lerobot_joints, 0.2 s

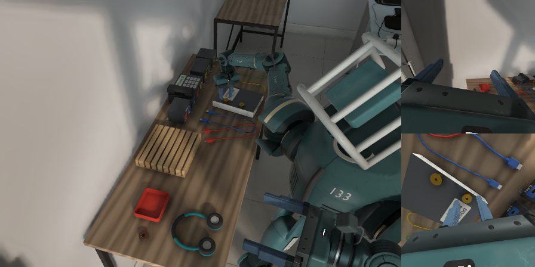R joints 89 131 -119 54 -71 67 -163, -114 -754 80, 1 0 -100, 99 -14 1, 38. L joints 75 50 -27 137 -103 58 26, 367 66 557, 57 -82 -7, -82 -55 -17, 110. Torso joints 409. Base. Camera 614 296 1112, -34 -61 -71, -86 50 -2
{"right_j1.pos": 89.0, "right_j2.pos": 130.8, "right_j3.pos": -118.5, "right_j4.pos": 53.6, "right_j5.pos": -70.6, "right_j6.pos": 67.2, "right_j7.pos": -163.2, "right_grip.pos": 34, "left_j1.pos": 75.3, "left_j2.pos": 49.6, "left_j3.pos": -27.1, "left_j4.pos": 137.3, "left_j5.pos": -103.5, "left_j6.pos": 57.8, "left_j7.pos": 26.2, "left_grip.pos": 100, "t1.pos": 409.2, "forward.pos": 0.0, "left.pos": 0.0, "turn_left.pos": 0.0}

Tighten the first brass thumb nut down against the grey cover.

{"right_j1.pos": 89.2, "right_j2.pos": 130.6, "right_j3.pos": -118.7, "right_j4.pos": 53.3, "right_j5.pos": -70.6, "right_j6.pos": 67.2, "right_j7.pos": -163.0, "right_grip.pos": 34, "left_j1.pos": 75.3, "left_j2.pos": 49.6, "left_j3.pos": -27.1, "left_j4.pos": 137.3, "left_j5.pos": -103.5, "left_j6.pos": 57.8, "left_j7.pos": 26.2, "left_grip.pos": 100, "t1.pos": 409.2, "forward.pos": 0.0, "left.pos": 0.0, "turn_left.pos": 0.0}
